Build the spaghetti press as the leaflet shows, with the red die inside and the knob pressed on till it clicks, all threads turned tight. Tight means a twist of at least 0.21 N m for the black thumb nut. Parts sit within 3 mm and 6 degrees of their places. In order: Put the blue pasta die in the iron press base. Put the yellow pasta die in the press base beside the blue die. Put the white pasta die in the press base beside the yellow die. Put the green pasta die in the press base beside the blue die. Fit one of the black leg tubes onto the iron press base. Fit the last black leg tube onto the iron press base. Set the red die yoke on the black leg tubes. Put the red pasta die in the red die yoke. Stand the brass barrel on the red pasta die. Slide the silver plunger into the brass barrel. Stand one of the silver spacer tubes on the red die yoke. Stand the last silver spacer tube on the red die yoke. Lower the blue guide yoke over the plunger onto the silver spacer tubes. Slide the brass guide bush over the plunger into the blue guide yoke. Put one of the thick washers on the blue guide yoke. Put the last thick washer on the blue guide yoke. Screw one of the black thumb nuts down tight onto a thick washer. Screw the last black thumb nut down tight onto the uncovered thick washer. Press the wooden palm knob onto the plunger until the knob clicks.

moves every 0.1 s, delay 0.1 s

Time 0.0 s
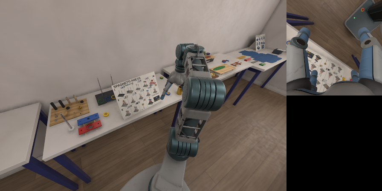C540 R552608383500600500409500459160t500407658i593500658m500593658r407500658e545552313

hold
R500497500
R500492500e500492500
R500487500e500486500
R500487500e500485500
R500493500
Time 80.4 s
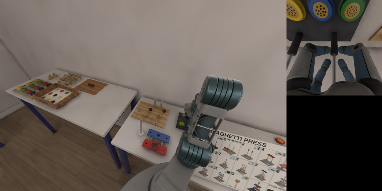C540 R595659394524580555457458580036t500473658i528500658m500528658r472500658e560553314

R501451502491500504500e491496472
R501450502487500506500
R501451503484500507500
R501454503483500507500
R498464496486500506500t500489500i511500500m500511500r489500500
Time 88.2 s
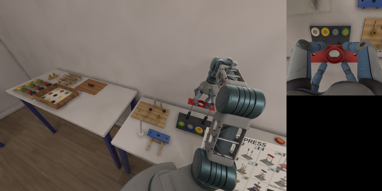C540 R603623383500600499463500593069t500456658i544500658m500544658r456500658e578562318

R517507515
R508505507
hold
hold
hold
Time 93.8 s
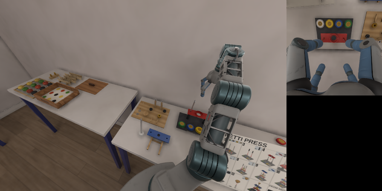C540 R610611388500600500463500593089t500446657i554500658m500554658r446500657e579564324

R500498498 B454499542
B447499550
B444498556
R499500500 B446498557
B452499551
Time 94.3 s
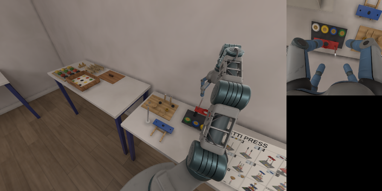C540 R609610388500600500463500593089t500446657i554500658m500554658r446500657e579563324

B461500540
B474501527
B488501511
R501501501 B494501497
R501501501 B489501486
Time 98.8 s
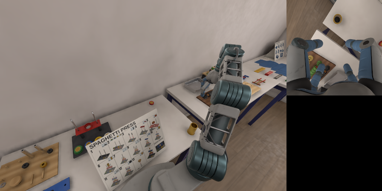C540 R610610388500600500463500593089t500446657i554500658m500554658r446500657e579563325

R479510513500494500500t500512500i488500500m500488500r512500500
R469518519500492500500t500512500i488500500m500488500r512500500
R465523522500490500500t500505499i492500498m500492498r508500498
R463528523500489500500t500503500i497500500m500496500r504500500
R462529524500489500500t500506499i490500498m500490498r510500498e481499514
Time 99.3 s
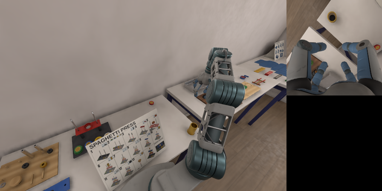C540 R597619397500600500451500587062t500459657i540500657m500540657r459500657e573564329

R460530524500488500500t500501501i500500501m500500501r500500501
R460530524500488500500
R461530524501489500500i504500501
R461529524501489500500
R460529524500488500500
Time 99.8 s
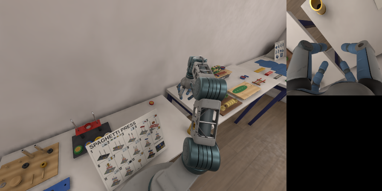C540 R576635409500600500434500575060t500460658i539500658m500539658r461500657e564567339

R461529524500488500500
R461530524501489500500
R460530523501489500500
R460529523500488500500
R461529524500488500500e480524525
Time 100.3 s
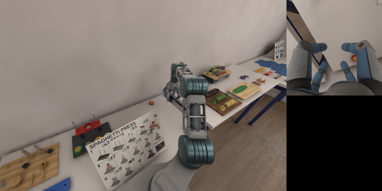C540 R555651422500600500419500559060t500460658i540500658m500540658r460500658e553575353

R462530525501489500500
R462531525501489501500
R462531526501489501500
R464531526501488500500
R467529523501489500500
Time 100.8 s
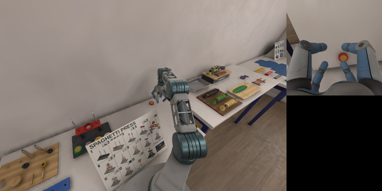C540 R535667435500600500409500541060t500460658i540500658m500540658r460500658e541589367

R470527520500491500500
R478524516500493500500
R485520511501494500500
R493511506
R497503502501499500500
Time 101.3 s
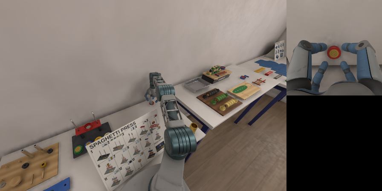C540 R522680444500600499404500527060t500460658i540500658m500540658r460500658e532601374

hold
hold
hold
hold
R502507501
R502513502t500506500i495500500m500494500r505500500
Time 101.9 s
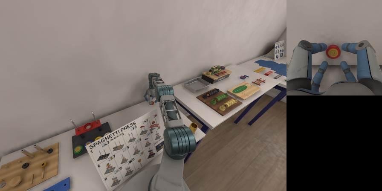C540 R522680444500600500404500526060t500460658i540500658m500540658r460500658e532601374

R502515502
R500511502t500506500i495500500m500494500r505500500
R500506500t500506500i495500500m500494500r505500500
R500502500t500506500i495500500m500494500r505500500
Rt500501500i495500500m500498500r505500500
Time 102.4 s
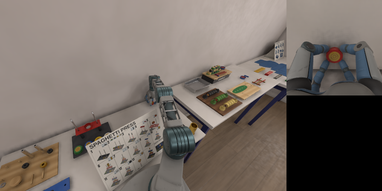C540 R523686445500600500404500526045t500468658i534500658m500533658r467500658e532604375

Ri499500500m500499499r505500500
Rt500506498i494500498m500492497r505500498
Rt500511496i487500495m500485495r512500495
Rt500515494i479500491m500478491r519500491
Rt500515494i479500491m500478491r519500492
R499498499m500478491
R495491496
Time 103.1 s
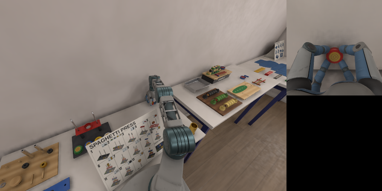C540 R523686445500600500404500527042t500470657i531500657m500531658r470500657e532604375

R490482492
R482474484e498479487
R476469478e496472482
R470466473e493470479
R467464471e491469478
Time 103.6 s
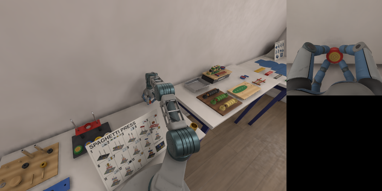C540 R512672436500600501404500527042t500470657i531500657m500531658r470500657e530591367

R466464470
R466464470
R465465470
R464466470
R463466471
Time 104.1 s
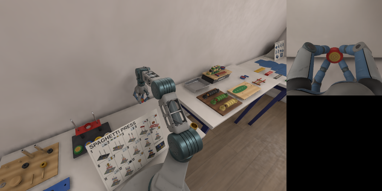C540 R494654420500600501404500527042t500470657i531500657m500531658r470500657e525577355

R462466471
R461468471
R461469472e485491486
R460470473e483494489
R458471473
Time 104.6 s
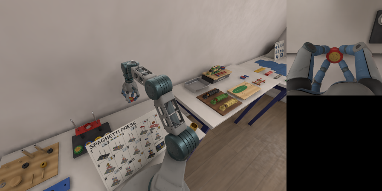C540 R473637405500600500404500527042t500470657i531500657m500531658r470500657e516570347

R456474473
R455475474
R455477475
R454480474
R453483472
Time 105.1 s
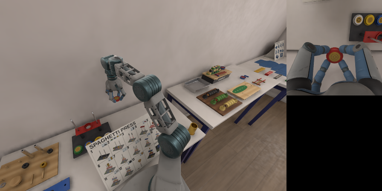C540 R450624391500600500404500527042t500470657i531500657m500531658r470500657e502568342

R452485471
R453489470
R453493468
R454498467
R455504467t500514495m501478491
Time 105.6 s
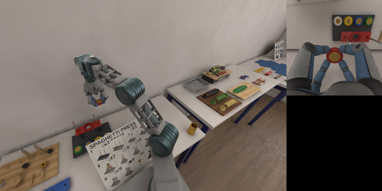C540 R425619375500600500404500527042t500470657i531500657m500531658r470500657e484569337

R460517469m501478491
R466530473m501478491
R475543480m501478491e485504492
R482550486m501478491e490504495
R489551491m501478491
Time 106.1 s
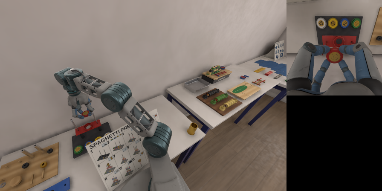C540 R408637362500600500404500527042t500470657i531500657m500531658r470500657e474572333

R495548496m502478491
R499539499m502478491
R500530500m502478491
R501517500m502478491
Rm502478491
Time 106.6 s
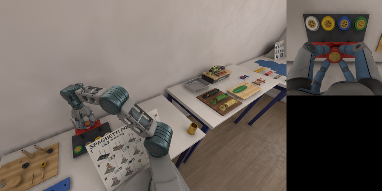C540 R407655361500600500404500527042t500470657i531500657m500531658r470500657e472576333

Rm502478491
Rm502478491
Rm502478491
Rm502478491
Rm502478491
R500499499m502478491
Rm502478491
Ri479501491m502478491r519501492
Ri479501491m502478491r519501492
Ri479501491m502478491r519501492
Ri479501491m502478491r519501492
R499500500i479501491m502478491r519501492
R497501499i479501491m502478491r519501492
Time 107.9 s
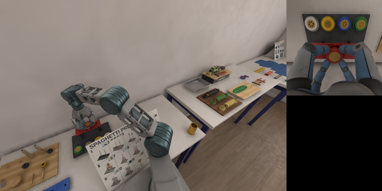C540 R407655361500600500404500527042t500470657i531500657m500531658r470500657e472576333

R496502498i479501491m502478491r519501492
R497504499i479501491m502478491r519501492
R499505500i479501491m502478491r519501492
R500505501i479501491m502478491r519501492
R500504500i479501491m502478491r519501492
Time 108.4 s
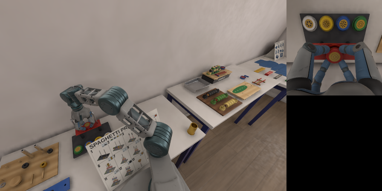C540 R405657360500600500404500526042t500470657i531500657m500531658r470500657e470577333

R500503500i479501491m503478491r519501492
Ri479501491m503478491r519501492
Rt500513495i479501491m503478491r519501492
Ri479501491m503478491r519501492
Ri479501491m503478491r519501492
Rt500507498i489500496m501489496r510500496
Rt500501500i499500500m500501500r501500500
Rt500498500i502500500m500502500r498500500
Rt500496500i504500500m500504500r496500500
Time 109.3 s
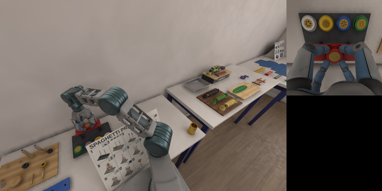C540 R405659360500600500404500527045t500469658i533500658m500533658r469500657e470578333

Rt500493500i506500500m500505500r494500500
hold
Ri502500500m500502500
hold
hold
Rt500501500
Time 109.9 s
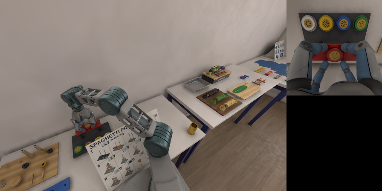C540 R405658360500600500404500527056t500463658i538500658m500538658r463500658e470578333

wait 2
R501486500t500496500i503500500m500504500r496500500
R503471502
R509460505
R517457510
R527460515
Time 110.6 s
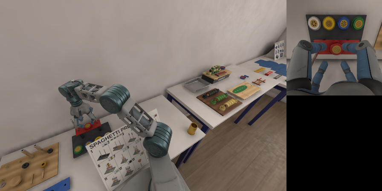C540 R409644362499600500404499526064t500459658i541500658m500542658r459500658e475572333

R536466520
R543476524e532490508
R546484526
R548491527
R549495526
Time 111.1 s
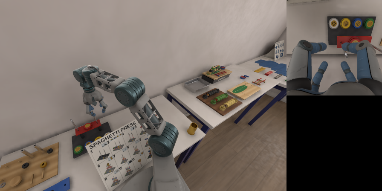C540 R431632375499600500404499527064t500459658i541500658m500542658r459500658e492566336

R550497525
R551498524
R551500521
R552501519
R553501517
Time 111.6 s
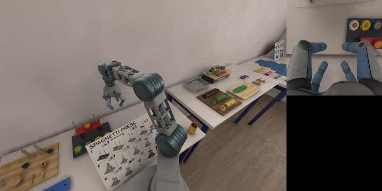C540 R458631387499600500404499526064t500459658i541500658m500542658r459500658e510561337

R554501515
R555502512
R555503510
R555503509e532498494
R555504508
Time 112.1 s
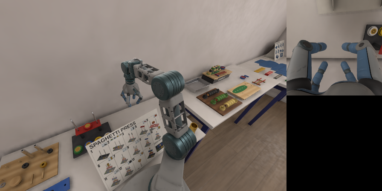C540 R487632393499600500404499526064t500459658i541500658m500542658r459500658e528559334

R556504505
R555505503
R555505502
R556506500
R555507498
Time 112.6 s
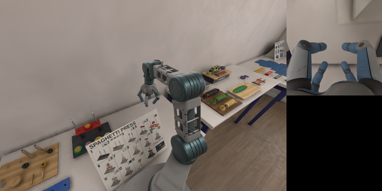C540 R517635395499600500404499526064t500459658i541500658m500542658r459500658e543557328

R554508495
R554509493
R554510490
R553511487
R552512484
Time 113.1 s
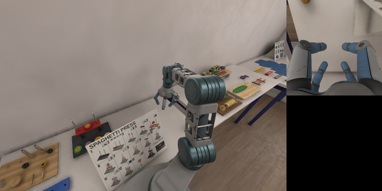C540 R545640390499600500404500526064t500459658i541500658m500542658r459500658e555556321

R551513481
R550514479
R548514476e521500482
R547515474
R546517473
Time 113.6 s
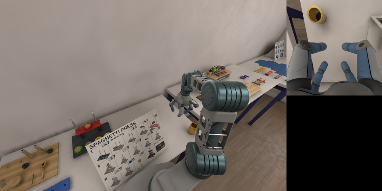C540 R572648379500600500404500526064t500459658i541500658m500542658r459500658e565555312

R544519474
R540520476
R536520479
R527520484
R517519490
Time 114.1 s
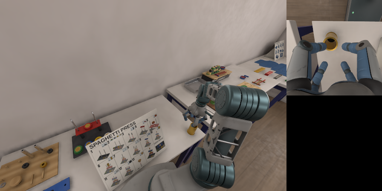C540 R592659367499600500404499526064t500459658i541500658m500542658r459500658e573556308

R508511495
hold
hold
hold
hold
hold
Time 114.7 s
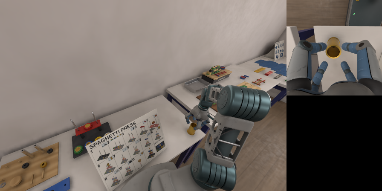C540 R594662365500600500404500526064t500459658i541500658m500542658r459500658e574557308

R501508500
R503517500
R503522500
R501522500
R500519500
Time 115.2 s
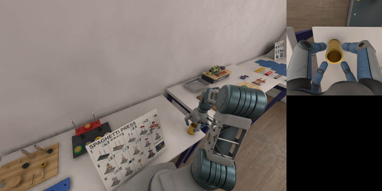C540 R595670365500600500404500526064t500459658i541500658m500542658r459500658e576559313

R500514500
R500508499
hold
R499500500
hold
hold
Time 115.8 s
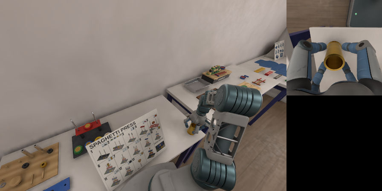C540 R594674365500600500404500526064t500459658i541500658m500542658r459500658e577560315

hold
Rt500506500i494500500m500494500r505500500
hold
Rt500506500i494500500m500493500r505500500
Rt500506500i494500500m500494500r505500500
Rt500506500i494500500m500494500r505500500
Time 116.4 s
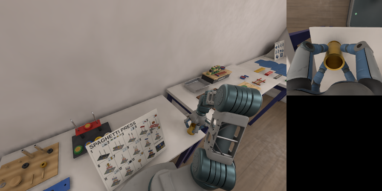C540 R594674365500600500404500526049t500466658i534500658m500534658r464500658e577560315

Rt500501500i494500500m500494500r505500500
Rt500500499i499500499m500498499r505500500
R500500500t500506498i493500497m500492497r506500498
Rt500513495i484500493m500484493r514500494
Rt500518493i475500489m500476489r522500490
Rt500518493i475500489m500475489r523500490
Rr522500490
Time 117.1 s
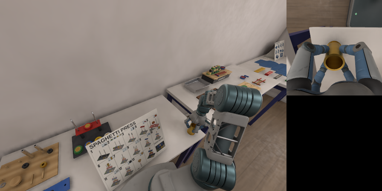C540 R595674365500600500404500527043t500469657i531500657m500531658r469500657e577560315

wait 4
R497489499
R493478498
R486468496
R479461493
R472457490
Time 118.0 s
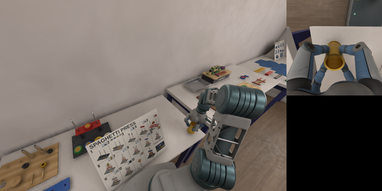C540 R590665364500600500404500526044t500469657i531500657m500531658r469500657e572556307

R467457489
R465458488
R464458488e491496468
R463458487
R463459487
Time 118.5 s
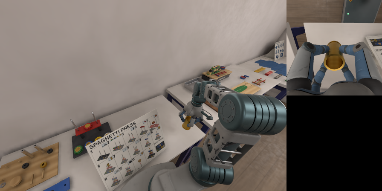C540 R573643358500600500404500527043t500469657i531500657m500531658r469500657e565552289

R462460488
R461461488
R459462488
R457463489
R456465489
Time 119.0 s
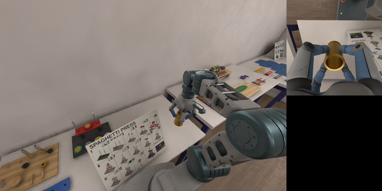C540 R552622352500600501404500527043t500469657i531500657m500531658r469500657e565553280

R455467489
R453470489
R452473491
R450476492
R449478492
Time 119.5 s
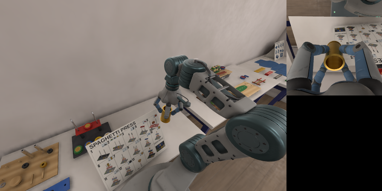C540 R528607346500600500404500527043t500469657i531500657m500531658r469500657e565554287

R446481492
R445485492
R444489494
R443492495
R443495496
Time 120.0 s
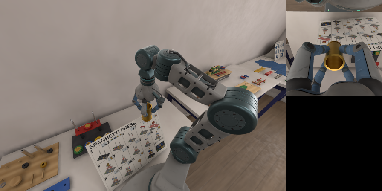C540 R500599342500600500404500527043t500469657i531500657m500531658r469500657e554553303

R444497497
R444500499
R444503502t500516494m501475489r523499490
R445506504m501475489
R446507505m501475489
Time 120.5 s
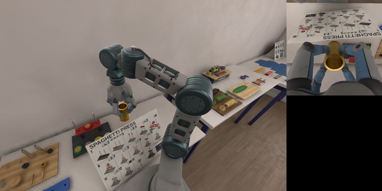C540 R470600342500600500404500527044t500469657i531500657m500531658r469500657e532552314

R447510507m501475489e453508517
R447513510m501476489
R450516512i476499490m501475489r523499490
R449518514i476499490m502475489
R451520515i476499490m502475489
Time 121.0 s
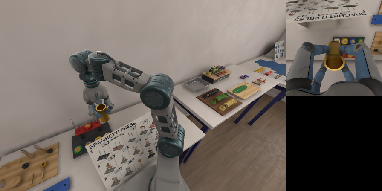C540 R443607347500600500404501527043t500469657i531500657m500531658r469500657e506557323

R453522516i476499490m502475489
R455524517i476499490m502475489
R456527517m502475489
R458531516i476499489m502475489r523499489
R462535515i476499489m502475489r523499489e463515508
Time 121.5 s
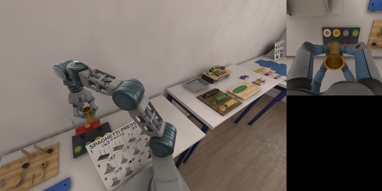C540 R418621355501600500404501527043t500469657i531500658m500531658r469500657e482568329

R470537512i476499489m502475489r523499489e471513507
R478536509i476499490m502475489r523499490e480511505
R488532506i476499490m502475489r523499490e489511504
R495525503i476499489m502475489r523499489
R500514501i476499489m502475489r523499489
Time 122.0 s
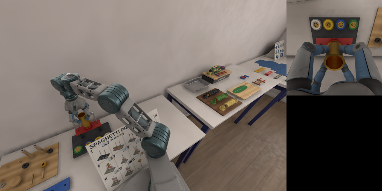C540 R405640360500600500404500527043t500469657i532500658m500531658r469500657e472574332

Ri476499489m502475489r523499489
Ri476499489m502475489r523499489
Ri476499489m502475489r523499489
Ri476499489m502475489r523499489
Ri476499489m502475489r523499489
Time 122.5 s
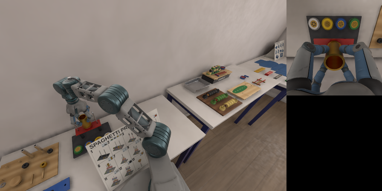C540 R405642360500600500404500526043t500469657i532500658m500531658r469500657e472574332

Ri476499489m502475489r523499489
R501500501i476499489m502475489r523499489
R500501501i476499489m502475489r523499489
R500502501i476499489m502475489r523499489
R500502500i476499489m502475489r523499489
R501503500i476499489m502475489r523499489
